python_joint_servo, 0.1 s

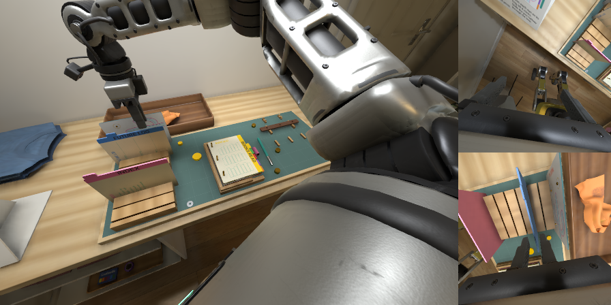R joints 115 18 -118 72 -61 80 -23, 527 -103 173, 0 1 -100, 93 -36 0, 22. L joints 157 56 -115 112 135 -107 54, 298 248 364, 0 0 -100, 0 -100 0, 110. Torso joints 356. Base. Head -41 48. Camera 99 -52 428, 51 -45 -74, -66 -75 0
right.servo_j([2.002, 0.313, -2.055, 1.263, -1.067, 1.391, -0.397])
right.gripper.move(0.022)
left.servo_j([2.739, 0.981, -2.011, 1.948, 2.349, -1.874, 0.946])
left.gripper.move(0.110)
torso.move(0.356)
base.move(0.000, 0.000, 0.000)
head.move(-0.722, 0.830)

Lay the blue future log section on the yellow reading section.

right.servo_j([1.988, 0.315, -2.060, 1.270, -1.076, 1.373, -0.392])
left.servo_j([2.738, 0.981, -2.011, 1.947, 2.349, -1.874, 0.945])
